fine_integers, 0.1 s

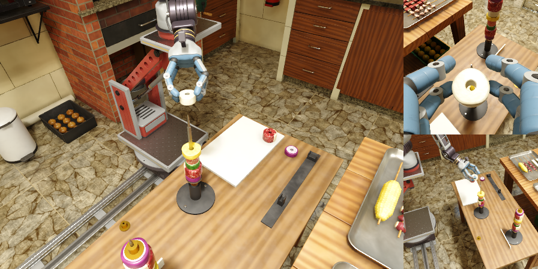R 641 -426 417, 55 -62 -56, -75 -66 -1, 36, tips 19 -26 147, 18 26 147, -18 27 147, -18 -27 147. Base. Camera 1068 -861 826, -49 55 -68, 77 63 -4
64077,-42588,41712,22547,-10291,12061,3554,1868,-2556,14672,1842,2598,14680,-1842,2729,14680,-1842,-2719,14694,0,0,0

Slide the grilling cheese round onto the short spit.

66234,-44993,41763,22553,-10290,12057,3559,1866,-2578,14677,1842,2649,14689,-1842,1551,14398,-1842,-1518,14395,0,-17,0
